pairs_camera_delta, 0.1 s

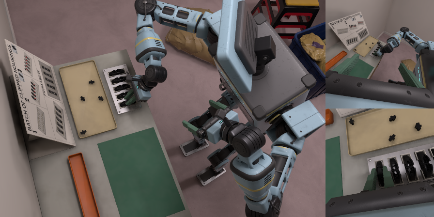R -155 -37 1643, -61 50 61, -34 -86 37, 18. L 120 17 1194, -61 -37 70, 75 -56 35, 110. Base. Camera 1515, 13 -43 -89

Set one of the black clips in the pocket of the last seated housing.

R: position x=-1 y=+1 z=-1 grip=-6 | L: position x=+0 y=+0 z=+0 | base forward=+0 left=+0 turn_left=+0.0
